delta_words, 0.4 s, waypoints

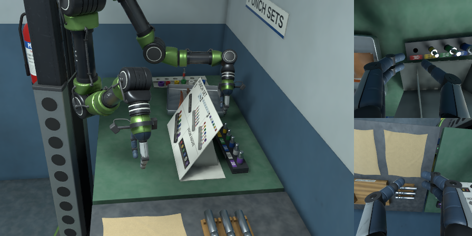R -78 660 841, 0 100 0, -29 0 96, 34, tips 0 -26 146, 12 25 147, -12 25 147. L 265 845 1487, 0 100 0, -1 0 -100, 34, tips 0 26 146, 12 -25 146, -12 -26 146. Base. Camera 1798, 2 52 85, 100 -4 0

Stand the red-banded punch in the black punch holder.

R right 0 open 1t500500500i500500500m500500500 L left 6 up 10 away 108 ccw 28 open 1t500501500i500500500m500500500 B500500500
